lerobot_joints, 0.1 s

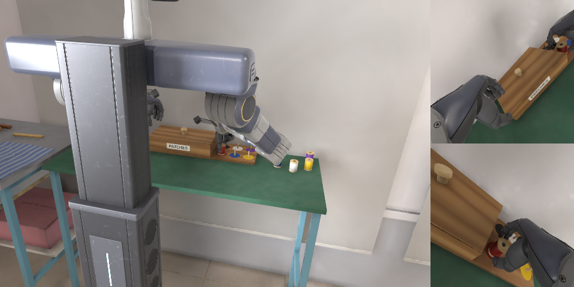R joints 23 52 -76 73 15 -60 54, 631 -78 49, 14 0 -99, 99 2 14, 45, tips 15 16 125, 24 77 126, 6 77 125, -10 41 63, -21 39 58. L joints 6 31 1 99 13 -89 -17, 562 213 163, 11 0 -99, -97 24 -10, 45, tips 15 -16 125, 20 -77 125, 4 -76 125, -12 -77 121, -27 -79 109. Torso joints 597. Base. Camera -645 -347 631, 89 21 -40, 24 -97 4
{"right_j1.pos": 23.0, "right_j2.pos": 51.9, "right_j3.pos": -76.3, "right_j4.pos": 72.9, "right_j5.pos": 14.8, "right_j6.pos": -59.6, "right_j7.pos": 54.2, "right_grip.pos": 47, "right_thumb_x.pos": 15.0, "right_thumb_y.pos": 16.4, "right_thumb_z.pos": 124.7, "right_index_x.pos": 24.0, "right_index_y.pos": 76.8, "right_index_z.pos": 125.7, "right_middle_x.pos": 6.1, "right_middle_y.pos": 76.5, "right_middle_z.pos": 125.2, "right_ring_x.pos": -10.3, "right_ring_y.pos": 41.2, "right_ring_z.pos": 63.0, "right_little_x.pos": -21.4, "right_little_y.pos": 38.9, "right_little_z.pos": 57.8, "left_j1.pos": 6.5, "left_j2.pos": 31.0, "left_j3.pos": 1.0, "left_j4.pos": 99.2, "left_j5.pos": 12.9, "left_j6.pos": -88.9, "left_j7.pos": -17.3, "left_grip.pos": 47, "left_thumb_x.pos": 15.0, "left_thumb_y.pos": -16.4, "left_thumb_z.pos": 124.6, "left_index_x.pos": 20.5, "left_index_y.pos": -77.3, "left_index_z.pos": 125.0, "left_middle_x.pos": 4.5, "left_middle_y.pos": -76.4, "left_middle_z.pos": 125.4, "left_ring_x.pos": -12.5, "left_ring_y.pos": -77.4, "left_ring_z.pos": 121.4, "left_little_x.pos": -27.5, "left_little_y.pos": -79.2, "left_little_z.pos": 108.8, "t1.pos": 596.8, "forward.pos": 0.0, "left.pos": 0.0, "turn_left.pos": 0.0}

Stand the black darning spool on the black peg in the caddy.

{"right_j1.pos": 23.0, "right_j2.pos": 52.1, "right_j3.pos": -76.1, "right_j4.pos": 73.3, "right_j5.pos": 15.0, "right_j6.pos": -60.0, "right_j7.pos": 54.0, "right_grip.pos": 47, "right_thumb_x.pos": 15.1, "right_thumb_y.pos": 15.7, "right_thumb_z.pos": 124.7, "right_index_x.pos": 24.0, "right_index_y.pos": 77.2, "right_index_z.pos": 125.7, "right_middle_x.pos": 6.0, "right_middle_y.pos": 77.0, "right_middle_z.pos": 125.6, "right_ring_x.pos": -10.3, "right_ring_y.pos": 41.2, "right_ring_z.pos": 65.1, "right_little_x.pos": -21.2, "right_little_y.pos": 38.9, "right_little_z.pos": 58.6, "left_j1.pos": 6.5, "left_j2.pos": 31.0, "left_j3.pos": 1.0, "left_j4.pos": 99.2, "left_j5.pos": 12.9, "left_j6.pos": -88.9, "left_j7.pos": -17.3, "left_grip.pos": 47, "left_thumb_x.pos": 15.2, "left_thumb_y.pos": -16.0, "left_thumb_z.pos": 124.8, "left_index_x.pos": 20.5, "left_index_y.pos": -77.7, "left_index_z.pos": 125.3, "left_middle_x.pos": 4.5, "left_middle_y.pos": -76.3, "left_middle_z.pos": 125.4, "left_ring_x.pos": -12.5, "left_ring_y.pos": -77.3, "left_ring_z.pos": 121.5, "left_little_x.pos": -27.6, "left_little_y.pos": -78.7, "left_little_z.pos": 108.9, "t1.pos": 596.8, "forward.pos": 0.0, "left.pos": 0.1, "turn_left.pos": 0.0}
